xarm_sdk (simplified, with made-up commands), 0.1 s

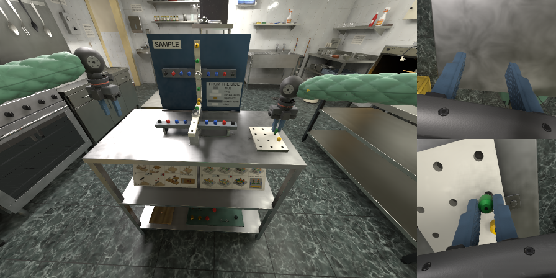R 738 -337 47, 0 0 -100, -4 -100 0, 17. L 724 441 142, 0 0 -100, -14 -99 0, 50. Camera 148 1 432, 80 1 -60, 1 -100 0
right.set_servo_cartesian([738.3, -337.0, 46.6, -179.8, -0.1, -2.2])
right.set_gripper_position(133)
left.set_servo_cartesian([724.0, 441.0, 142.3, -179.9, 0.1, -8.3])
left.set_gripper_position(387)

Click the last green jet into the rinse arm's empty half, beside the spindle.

right.set_servo_cartesian([735.9, -311.8, 61.2, -179.9, -0.1, -2.1])
right.set_gripper_position(2)
left.set_servo_cartesian([723.7, 441.1, 142.5, -179.9, 0.1, -8.3])
